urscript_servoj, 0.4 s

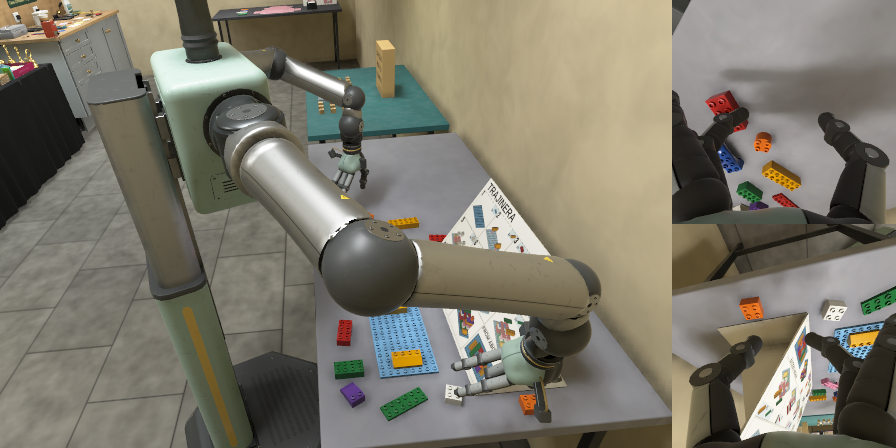R joints 93 90 -115 87 -62 17 -64, 398 -567 861, 13 28 -95, -89 45 2, 46, tips 0 -33 145, 23 101 130, 0 31 146, -23 101 130. L joints 77 48 -99 103 -74 -13 -13, 476 258 820, 0 1 -100, 92 39 0, 76, tips 0 48 145, 23 -102 129, 0 -46 146, -23 -101 131. Torso joints 761. Base. Camera -56 -893 1558, 31 77 -57, 91 -41 -6
servoj([1.6235, 1.5744, -1.9993, 1.5245, -1.0742, 0.3037, -1.1241]) # right
rq_move(162) # right
set_thumb([0.000, -0.033, 0.145]) # right
set_index([0.023, 0.101, 0.130]) # right
set_middle([0.000, 0.031, 0.146]) # right
set_ring([-0.023, 0.101, 0.130]) # right
servoj([1.3482, 0.8460, -1.7329, 1.7991, -1.2858, -0.2247, -0.2305]) # left
rq_move(101) # left
set_thumb([0.000, 0.048, 0.145]) # left
set_index([0.023, -0.102, 0.129]) # left
set_middle([0.000, -0.046, 0.146]) # left
set_ring([-0.023, -0.101, 0.131]) # left
set_torso([0.761])
set_base([0.000, 0.000, 0.0000])

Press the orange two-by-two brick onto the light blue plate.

servoj([1.4810, 1.3200, -2.0706, 1.1803, -0.9228, 0.5335, -1.3039]) # right
set_thumb([0.000, -0.034, 0.144]) # right
set_index([0.023, 0.103, 0.129]) # right
set_middle([0.000, 0.030, 0.147]) # right
set_ring([-0.023, 0.103, 0.129]) # right
servoj([1.3488, 0.8504, -1.7325, 1.8076, -1.2863, -0.2272, -0.2266]) # left
set_index([0.023, -0.102, 0.130]) # left
set_middle([0.000, -0.047, 0.146]) # left
set_ring([-0.023, -0.104, 0.128]) # left
set_base([0.000, 0.000, -0.0004])
